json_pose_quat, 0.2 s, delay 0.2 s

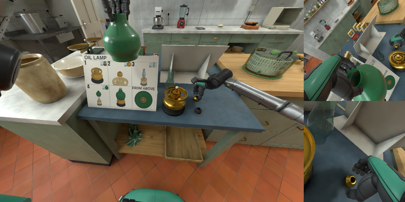R 648 -229 36, 1 0 -100, 100 5 1, 50, tips 15 14 124, 21 79 125, 4 79 126, -12 80 122, -28 82 109. L 569 159 432, 0 -1 -100, -89 45 0, 47, tips 16 -17 124, 21 -79 125, 4 -80 125, -12 -72 122, -27 -75 109. Base. Head 5 37. Camera 141 8 460, 72 7 -69, 9 -100 -1
{"right": {"position": [0.648, -0.229, 0.036], "rotation": [0.003, 0.688, 0.726, 0.002], "gripper": 0.050, "thumb": [0.015, 0.014, 0.124], "index": [0.021, 0.079, 0.125], "middle": [0.004, 0.079, 0.126], "ring": [-0.012, 0.080, 0.122], "little": [-0.028, 0.082, 0.109]}, "left": {"position": [0.569, 0.159, 0.432], "rotation": [0.002, 0.523, -0.852, 0.004], "gripper": 0.047, "thumb": [0.016, -0.017, 0.124], "index": [0.021, -0.079, 0.125], "middle": [0.004, -0.080, 0.125], "ring": [-0.012, -0.072, 0.122], "little": [-0.027, -0.075, 0.109]}, "base": [0.000, 0.000, 0.000], "head": [0.090, 0.642]}

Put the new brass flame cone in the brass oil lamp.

{"right": {"position": [0.649, -0.229, 0.015], "rotation": [0.003, 0.688, 0.726, 0.003], "gripper": 0.035, "thumb": [0.015, 0.021, 0.124], "index": [0.021, 0.071, 0.125], "middle": [0.004, 0.070, 0.125], "ring": [-0.012, 0.072, 0.122], "little": [-0.027, 0.072, 0.109]}, "left": {"position": [0.569, 0.159, 0.433], "gripper": 0.032, "thumb": [0.017, -0.058, 0.110], "index": [0.020, -0.054, 0.120], "middle": [0.005, -0.064, 0.121], "ring": [-0.011, -0.070, 0.121]}}
